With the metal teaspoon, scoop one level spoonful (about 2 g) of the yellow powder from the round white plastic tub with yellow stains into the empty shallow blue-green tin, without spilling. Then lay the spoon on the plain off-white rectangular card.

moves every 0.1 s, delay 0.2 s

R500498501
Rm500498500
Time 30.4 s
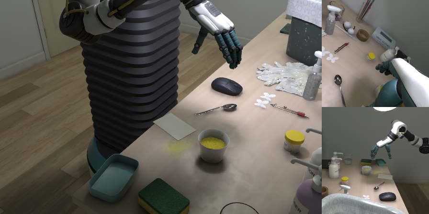C534 R535585436500600500582500443096t515488623i521606624m504606625r487607622l472604602e446572462

Ri498500500m500481499r500489501l500498501
Ri496500500m500456485r500458494l502476507
Ri495500500m502446462r502437467l506446496
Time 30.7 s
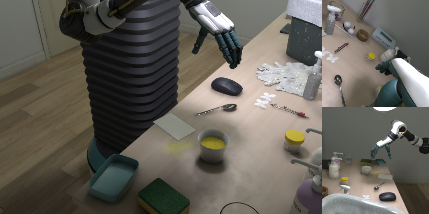C534 R535585436500600500582500443096t515488623i521606624m504600625r487604622l472604603e446571462

Rm502461457r503451448l507440468
Ri498500500m502484471l505464455
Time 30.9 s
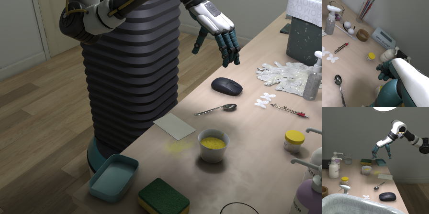C534 R535585436500600500582500443085t515488623i518605624m504570616r487575619l473587608e446571462

Rl501490466
Rm500499494l500501485
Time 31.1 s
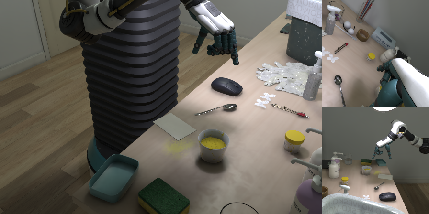C534 R535585436500600500582500443071t515488623i516604624m506544581r490539574l479538576e446571462

Rm500500495r500500498l501500496
R500499502r500501496l500501497
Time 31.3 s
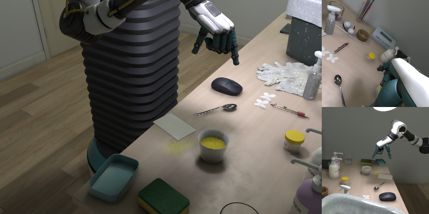C534 R535585436500600500582500443072t515488623i515605624m506543578r490539570l478538562e446571462

R502499504501501498500r500501496l500500499
R506501508503502496500l500501499
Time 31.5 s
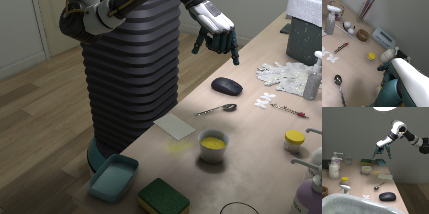C534 R535585436500600500582500443072t515488623i515606624m506544575r490539569l479538561e446571462

R509502512506503493500
R513503516510504490500
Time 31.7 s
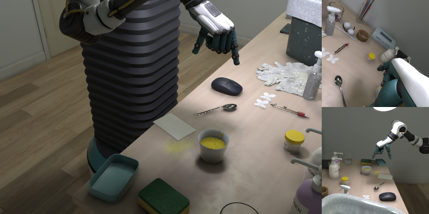C534 R536585437502600502582499442072t515488623i515606624m506544574r490540566l479539560e446572463

R516503520513505487500
R518503524516507484500
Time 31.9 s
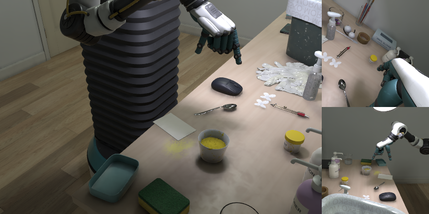C534 R539586440509599508580498440072t515488623i515606624m506544574r490540566l479539560e445573464

R519501527519509482500
R520498529523511480500
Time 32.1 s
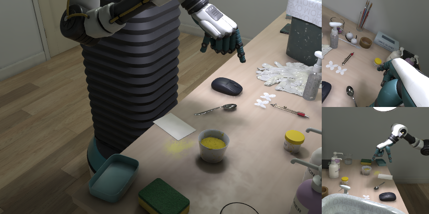C534 R543587445520596518577496436072t515488623i515606624m506544574r490540566l479539560e444575466

R520495530527512479500
R519493529532514477500
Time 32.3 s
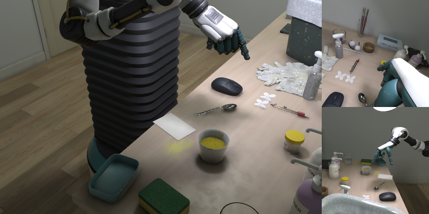C534 R548586451535589531571496430072t515488623i515606624m506544574r490540566l479539560e443578469

R516490526535515477500
R513486522539517476500
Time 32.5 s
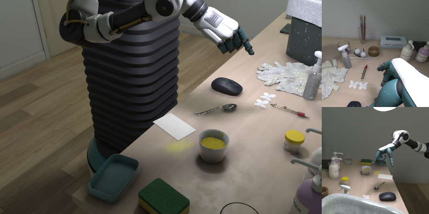C534 R552585456547578541566500425072t515488623i515606624m506544574r490540566l479539560e442579471

R508483516542518476500
R503482509545520476500
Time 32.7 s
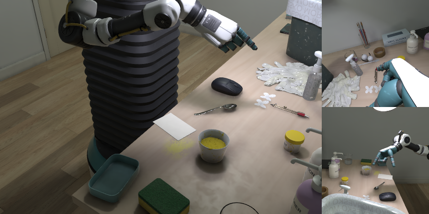C534 R556581463567550554556513418072t515488623i515606624m506544574r490540566l479539560e439583477

R498483500547521476500
R492485492549521476500
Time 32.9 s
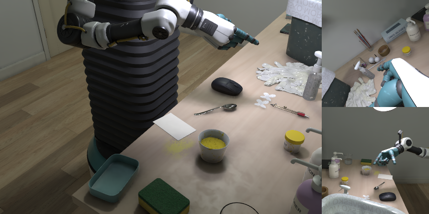C534 R558577464581520555548530418072t515488623i515606624m506544574r490540566l479539560e435585483

R486491485550521477500
R479496478549522477500
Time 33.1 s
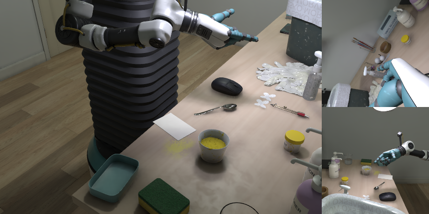C534 R557574463588496547544545422072t515488623i515606624m506544574r490540566l479539560e434586485

R473502473549523477500
R468509471547523477500
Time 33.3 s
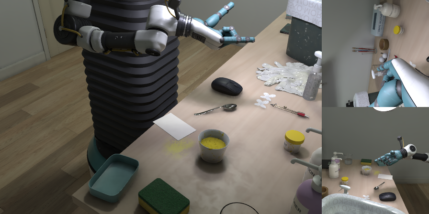C534 R554571459591468528542564435072t515488623i515606624m506544574r490540566l479539560e431588491

R464516471544523477500
R460522472542524478500e486502529
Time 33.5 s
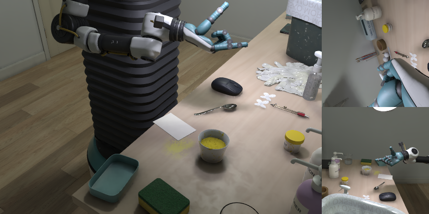C534 R548571452586449499544576453072t515488623i515606624m506544574r490540566l479539560e427589496

R457526475538523479500e485498523
R457527479534522480500e486498521
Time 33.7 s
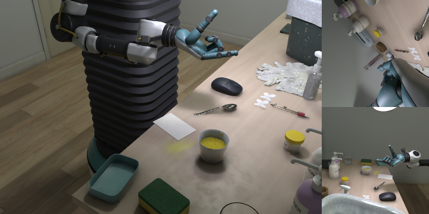C534 R537577443571441461552581473072t515488623i515606624m506544574r490540566l479539560e423590506

R458529483530521482500e489499521
R460528488526520484500e491498520
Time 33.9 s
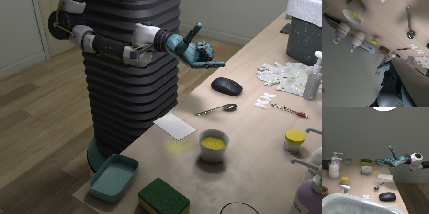C534 R527583437555445437560578484072t515488623i515606624m506544574r490540566l479539560e419589510

R464525492521518486500
R469522495517516488500
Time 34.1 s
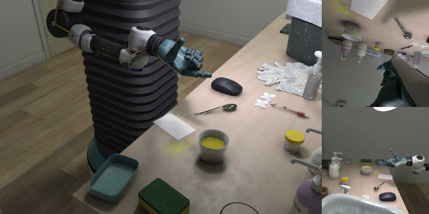C534 R520588434543451424565575489072t515488623i515606624m506544574r490540566l479539560e418589512

R474519497514513491500
R481514499510510494500
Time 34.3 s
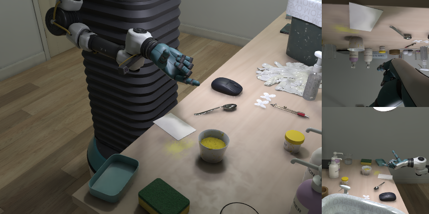C534 R510595432526461411572569491072t515488623i515606624m506544574r490540566l479539560e416588517

R488509500506507496500
R495503500503504498500
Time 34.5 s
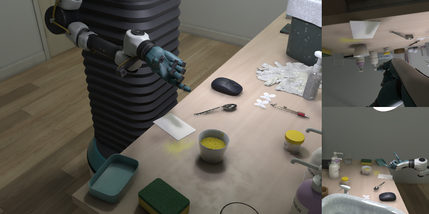C534 R506598431519467408574566491072t515488623i515606624m506544574r490540566l479539560e415588518

R499500500501501499500
hold
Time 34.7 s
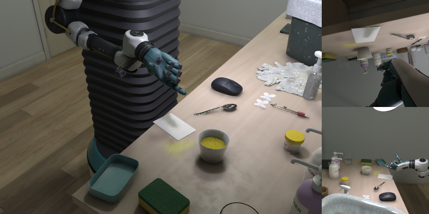C534 R504599431514469406576565490072t515488623i515606624m506544574r490540566l479539560e415588520

hold
hold
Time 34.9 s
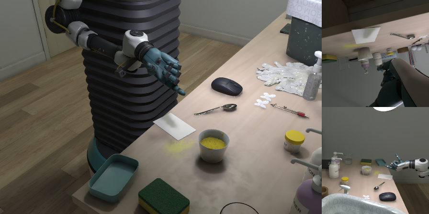C534 R504600431513470406576564490072t515488623i515606624m506544574r490540566l479539560e415588520

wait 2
R502498501
hold
R502498501
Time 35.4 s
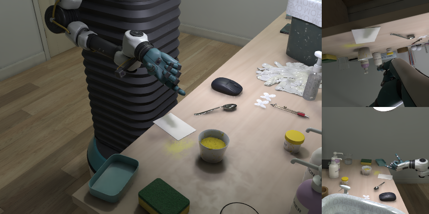C534 R504600431514470406576564490072t515488623i515606624m506544574r490540566l479539560e415588520

hold
hold
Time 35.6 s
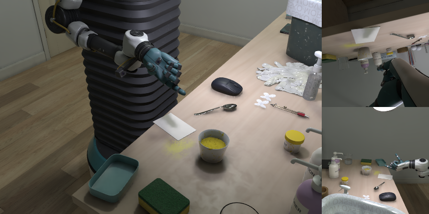C534 R504599431514470406576564490072t515488623i515606624m506544574r490540566l479539560e415588520

hold
R500498498501502498500t500511502i500489502
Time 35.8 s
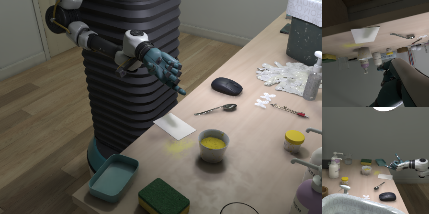C534 R504599431514470406576564490072t515488623i515606624m506544574r490540566l479539560e415588520

R499497496503504495500
R499496492506508490500t500512500i500487499
R498495489508511485500t500509496i500489492
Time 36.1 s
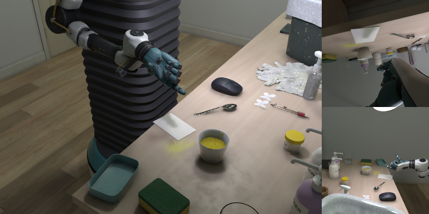C534 R504599431511470405577563490062t515494625i515598626m506544574r490540566l479539560e416588520

R497495486510515481500t500509492i500488486
R496495484511517478500t501512484i501489485
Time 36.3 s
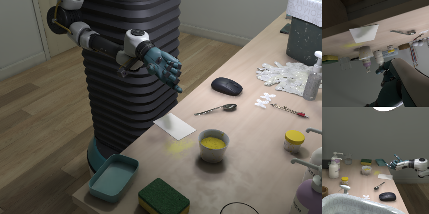C534 R503599429506473404580559488054t515499625i515593625m506544574r490540566l479539560e417589520

R497497485513518476500t500510486i501490490
R498499488513517476500t500511490i501490496
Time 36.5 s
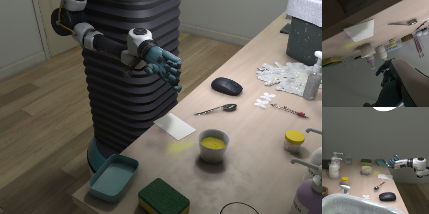C534 R501598425490482402587546482039t516508619i516581614m506544574r490540566l479539560e423592520

R499500491513517476500t501511496i501494499
R500501492513517476500t501506499i501495500
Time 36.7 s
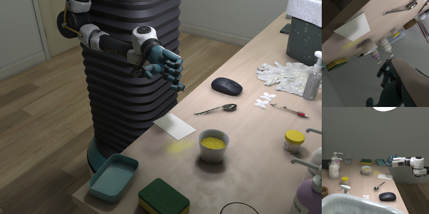C534 R500598423479490403590536477030t516514610i516576609m506544574r490540566l479539560e426592519

R503503494514517476500
R505505497514517476500i500498500
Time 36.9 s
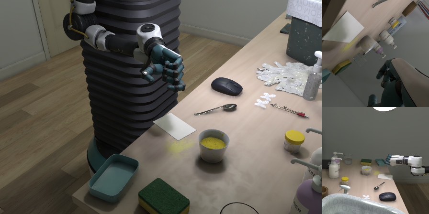C534 R499599420464508407592519466019t517523606i517570608m506544574r490540566l479539560e434595519

R507505499514517476500
R509506501515517476500t500503500
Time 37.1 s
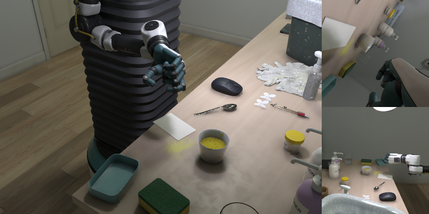C534 R499601419456524413590508457018t517523607i517568608m506544574r490540566l479539560e439596518

R512506504516516477500t500501499i500498499
R515506506516516477500t500504498i501494498m500500498r500501498l500500498
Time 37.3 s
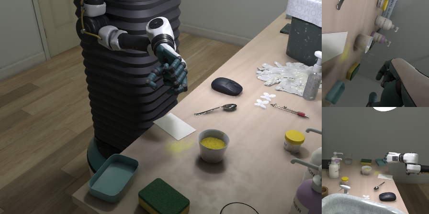C534 R500602419452536420586500449017t517523607i517568608m506544574r490540566l479539560e442596518

R518505509516516477500t500501500i500499500m501500500r500500499l500500499
R520505511516516478500i499502501m500500501r500500501l500500501
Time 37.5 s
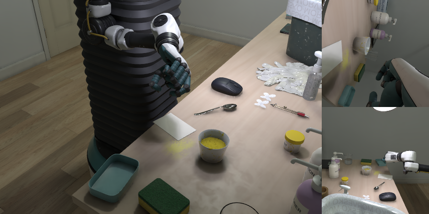C534 R502605420451553430579492439016t517525606i517567608m506543574r490540566l479539560e448596517

R523504514517516478500i499503501r500500501l500500501
R527502516518516478500
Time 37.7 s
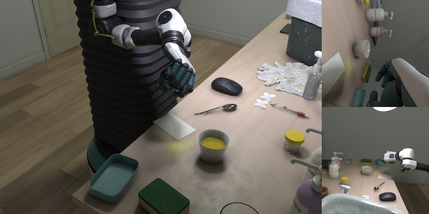C534 R507607423455571446567487427013t517526606i518565607m507543573r490540565l479539559e457596516

R530500519519515479500
R531497520520514480500
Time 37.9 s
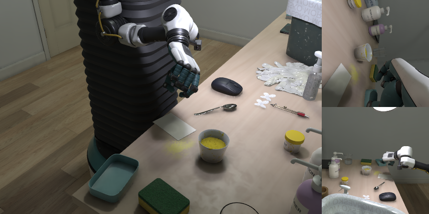C534 R510609425460580456559486420014t517526606i517567608m506543574r490540566l479539560e460596516

R531495522520513482500
R530493521518512484500
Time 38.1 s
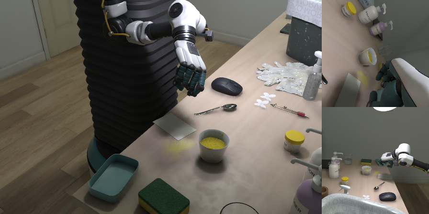C534 R517610429469591472548489413014t517526606i517567608m506543574r490540566l479539560e466595515

R527493520516510487500
R522493517513508490500
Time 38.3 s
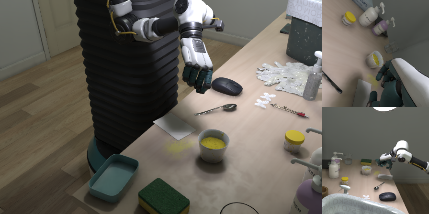C534 R525609435482598491536498407014t517526606i517567608m506543574r490540566l479539560e475593514

R516494513509505493500
R510495508505503495500
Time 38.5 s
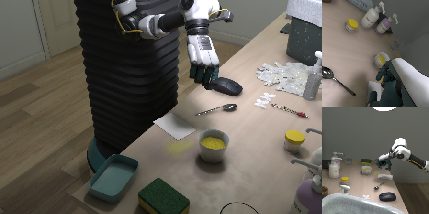C534 R531608440490600503530506405014t517526606i517567608m506543574r490540566l479539560e479592513

hold
R501497502501501499500
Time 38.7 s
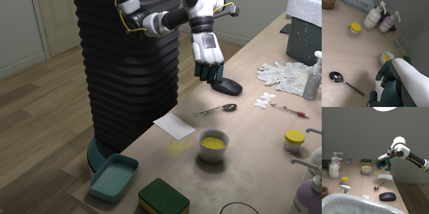C534 R534607442495599509527510404014t517526606i517567608m506543574r490540566l479539560e481591513

hold
hold
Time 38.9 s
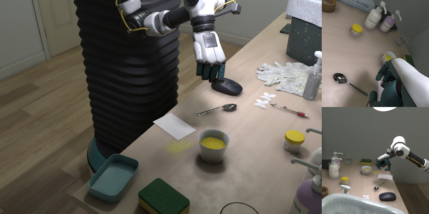C534 R535607442497599510526510404014t517526606i517567608m506543574r490540566l479539560e481591513

hold
hold
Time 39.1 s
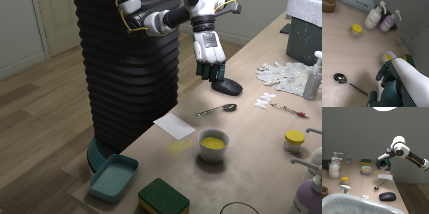C534 R535607442497599510526511404014t517526606i517567608m506543574r490540566l479539560e481591513

hold
R498499501
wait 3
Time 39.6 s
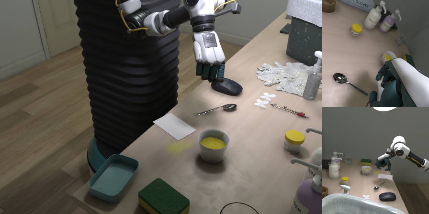C534 R535607442497599510526511404014t517526606i517567608m506543574r490540566l479539560e480591513

R500501502
R500507502e499508500
R499516502e499518499
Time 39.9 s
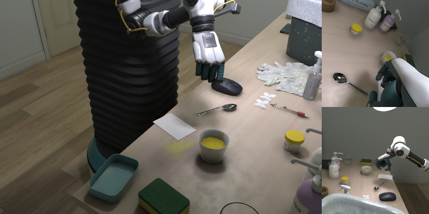C534 R535607442497599510526511404014t517526606i517567608m506543574r490540566l479539560e480591513

R499525501e499526499
R500528501e499527500
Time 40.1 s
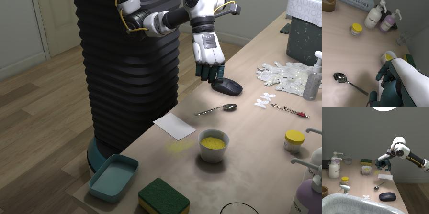C534 R535609443497599510526511404014t517526606i517567608m506543574r490540566l479539560e480594513

R500524501500500500500e500525499
R500520501e501524499
